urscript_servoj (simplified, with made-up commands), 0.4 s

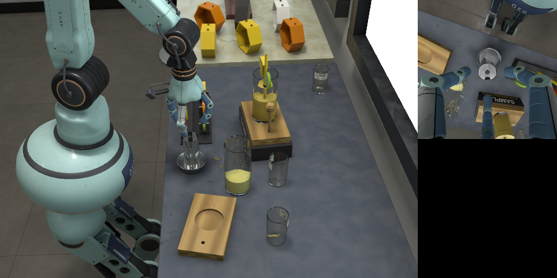R joints 17 -11 138 4 45 -96, 251 -75 161, 0 0 -100, 22 97 0, 66, tips 0 -41 146, 35 20 146, -35 21 147. Torso joints 272. Base. Camera 306 -1176 997, 0 78 -63, 100 -3 -4
servoj([0.2934, -0.1853, 2.4132, 0.0630, 0.7837, -1.6795])
rq_move(136)
set_thumb([0.000, -0.041, 0.146])
set_index([0.035, 0.020, 0.146])
set_middle([-0.035, 0.021, 0.147])
set_torso([0.272])
set_base([0.000, 0.000, 0.0000])

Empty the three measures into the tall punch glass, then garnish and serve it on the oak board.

servoj([0.2887, -0.1693, 2.4182, 0.0603, 0.7627, -1.6729])
set_base([0.000, 0.000, -0.0001])
